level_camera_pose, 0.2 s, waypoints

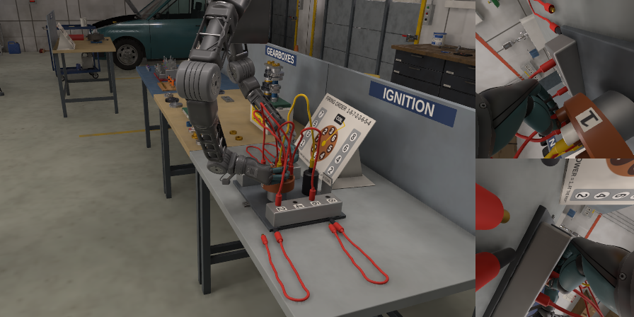R 169 620 1421, -65 13 -75, 76 0 -65, 12, tips 10 32 124, 17 59 125, 3 60 126, -13 54 122. L 166 574 1224, 88 13 46, -46 -5 89, 7, tips 12 -32 124, 21 -55 126, 7 -54 126, -13 -47 122. Base. Camera 1500, 1 39 92, 100 -2 0
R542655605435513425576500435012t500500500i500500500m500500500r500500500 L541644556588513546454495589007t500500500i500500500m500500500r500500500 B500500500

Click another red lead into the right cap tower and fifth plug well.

R542654605435513425576500435000t509538483i504479491m501488494r500498499 L541644556588513546454495589000t507463483i499523489m499512493r501505498
